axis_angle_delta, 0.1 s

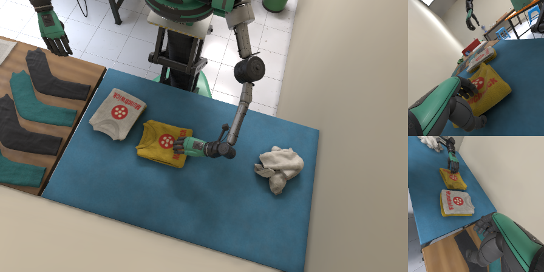R 368 -346 214, 0 1 -100, 81 59 1, 46, tips 15 16 124, 21 77 125, 4 77 125, -13 77 122, -28 79 109. L 564 213 32, 1 -35 -94, -2 94 -35, 54, tips 15 -12 124, 21 -81 125, 4 -82 125, -12 -82 122, -28 -84 109. Base. Camera 874 296 1031, -36 -2 -93, -28 95 9

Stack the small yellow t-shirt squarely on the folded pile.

right position: 0.0 0.0 0.0; gripper: 4.6; thumb: 0.0 0.0 0.0; index: 0.0 0.0 0.0; middle: 0.0 0.0 0.0; ring: 0.0 0.0 0.0; little: 0.0 -0.1 0.0
left position: 0.1 0.0 -0.3; rotation: 0.63 -0.67 0.39 0.1; gripper: 5.5; thumb: 0.0 0.0 0.0; index: 0.0 0.0 0.0; middle: 0.0 0.0 0.0; ring: 0.0 0.0 0.0; little: 0.0 -0.1 0.0
